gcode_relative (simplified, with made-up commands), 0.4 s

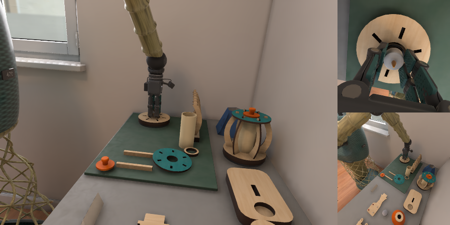R 664 239 68, 0 0 -100, -20 -98 0, 33. Camera 624 -708 389, 11 94 -32, 99 -9 7

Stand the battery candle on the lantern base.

G91 G1 X-0.5 Y0.8 Z-9.6 A0.0 B0.0 C0.0 S32.3
